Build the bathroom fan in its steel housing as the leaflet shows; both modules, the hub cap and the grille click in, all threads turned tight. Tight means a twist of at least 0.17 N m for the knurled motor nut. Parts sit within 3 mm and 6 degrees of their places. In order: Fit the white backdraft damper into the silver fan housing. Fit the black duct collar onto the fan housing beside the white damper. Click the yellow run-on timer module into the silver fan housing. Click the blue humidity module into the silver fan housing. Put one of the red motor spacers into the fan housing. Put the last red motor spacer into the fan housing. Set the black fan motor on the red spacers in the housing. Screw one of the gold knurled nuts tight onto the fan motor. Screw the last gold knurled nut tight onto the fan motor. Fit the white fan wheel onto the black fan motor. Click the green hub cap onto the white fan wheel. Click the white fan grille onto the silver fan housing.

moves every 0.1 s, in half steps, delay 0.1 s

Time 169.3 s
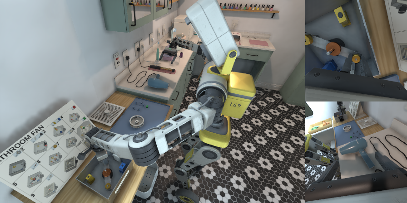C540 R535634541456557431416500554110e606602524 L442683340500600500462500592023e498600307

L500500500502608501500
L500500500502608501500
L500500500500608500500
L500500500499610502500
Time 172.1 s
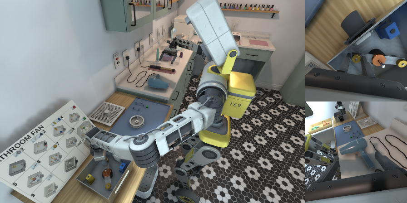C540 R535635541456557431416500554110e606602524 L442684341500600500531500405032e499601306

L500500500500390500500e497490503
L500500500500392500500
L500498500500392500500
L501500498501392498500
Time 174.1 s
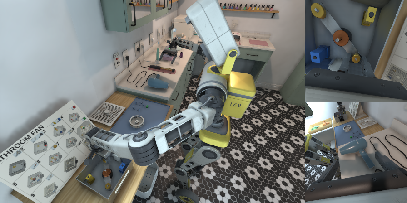C540 R535635541456557431416500554110e606602524 L442683340500600500412500548032e498599307

L500500500500500500493
hold
L500500500500500500493
hold
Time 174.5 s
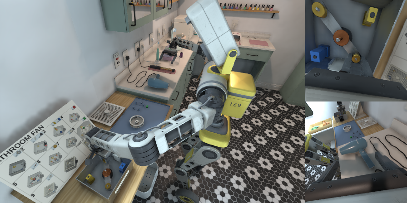C540 R535635541456557431416500554110e606602524 L442683340500600500412500547024e498599307

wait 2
L500500500500542500493
L500500500500584500504
L500500500500596500500e500498500
L500500500500596500500
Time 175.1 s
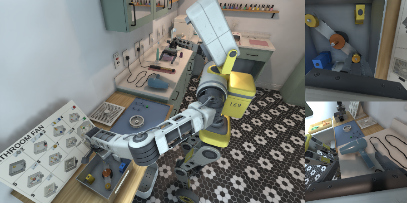C540 R535635541456557431416500554110e606602524 L442683340500600500437500578024e498599307

L500500500500598500500
L500500500500598500500
L500500500500598500500
L500500500500598500500e503496499
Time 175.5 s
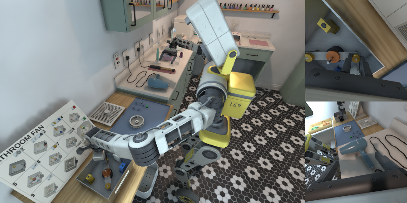C540 R535634541456557431416500554110e606602524 L442683340500600500497500600024e498600307

L500500500502598501500
L500500500502598501500
L500500500500598500500
L500500500500598500500
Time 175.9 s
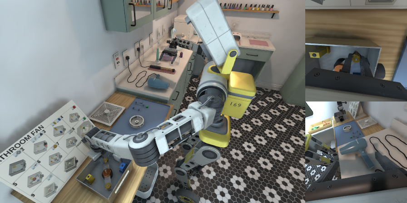C540 R535635541456557431416500554110e606602524 L442683340500600500573500569024e499600306

L500500500500598500500
L500500500500598500500
L500500500500598500500e500498500
L500500500500598500500
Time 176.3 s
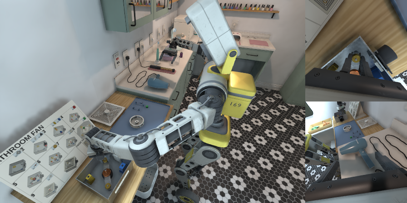C540 R535635541456557431416500554110e606602524 L442683340500600500600500501023e499600306

L500500500500598500500
L500500500500592500500
L500500500500558500500
L500500500500522500500
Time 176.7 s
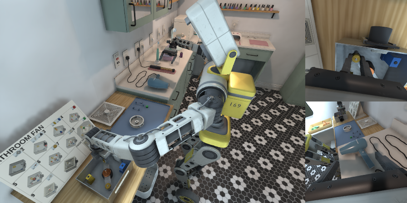C540 R535634541456557431416500554110e606602524 L442683340500600500582500442024e499601306

hold
hold
L500500500500546500500
L500500500502582501500e500496500
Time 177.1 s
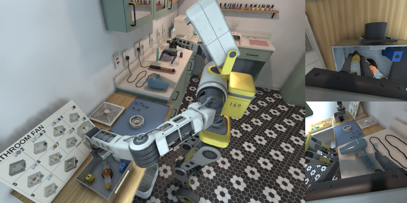C540 R535635541456557431416500554110e606602524 L442683340500600500573500432024e499601306

L500500500502560501500
hold
hold
hold
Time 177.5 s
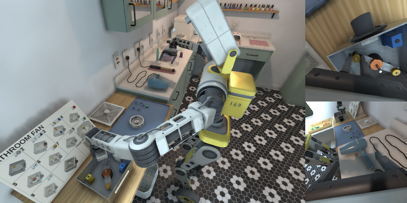C540 R535635541456557431416500554110e606602524 L441683340500600501545501411023e499601306

L502500501500546500500
L502500501500584500500
L500500500499562502500
L498500499499522502504
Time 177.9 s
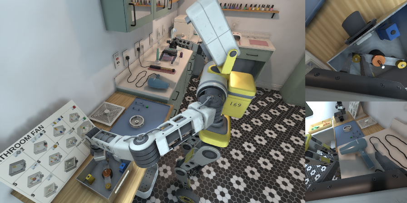C540 R535635541456557431416500554110e606602524 L442683340500600501510501400025e499601306

hold
hold
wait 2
L500500500500544500500
L500500500500582500500
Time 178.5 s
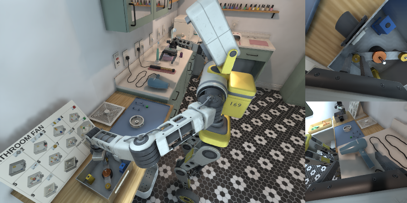C540 R535635541456557431416500554110e606602524 L442683340500600501501501400024e499601306

L500500500500560500504
hold
hold
hold
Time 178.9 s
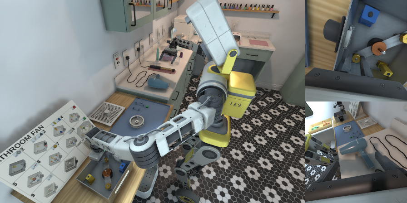C540 R535635541456557431416500554110e606602524 L442683340500600501467501406024e499601306

hold
hold
L500502500500502500510
L500502500500502500508
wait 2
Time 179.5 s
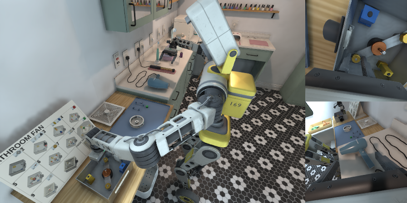C540 R535635541456557431416500554110e606602524 L442684340500600501466501406032e499601306

hold
L500498500498500499500
L500498500498476499500
L500500500500436500500e494494504
L500500500500408500500
L498498499500400500500
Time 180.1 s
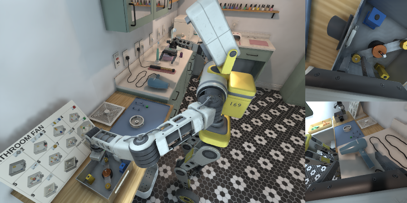C540 R535635541456557431416500554110e606602524 L442684340500600500498500400032e499601306

L500500500500398500500
L500502500500398500500
L500500500500398500500
L500500500500398500500
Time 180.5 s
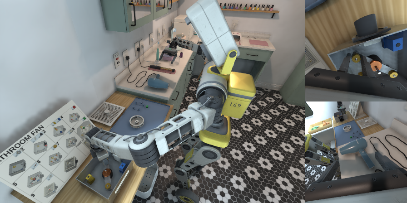C540 R535634541456557431416500554110e606602524 L441684340500600500568500427032e499601306

L501500498500398500500e500492500
L500500500500398500500
L499498502500398500500
L500500500500400500500
